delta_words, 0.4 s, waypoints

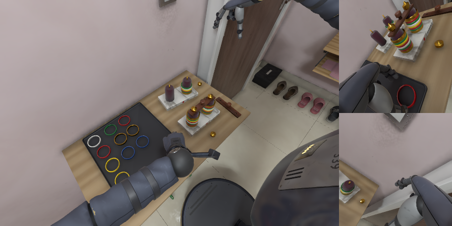R 226 322 630, 0 100 0, -65 0 76, 96, tips 15 -12 123, 24 105 124, 6 106 125, -10 40 66, -22 39 60. L 18 589 230, 0 100 1, 10 1 -99, 64, tips 15 -7 124, 24 -86 125, 6 -87 126, -10 -40 66, -21 -39 59. Base. Camera 645, -3 82 57, 100 3 0

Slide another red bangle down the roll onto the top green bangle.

R away 1 tipaway 0t500500500i500500500m499500500r500500500l501500500 L right 1 down 38 near 3 tipaway 0t500500500i500500500m500500500r500500500l500500500 B500500500
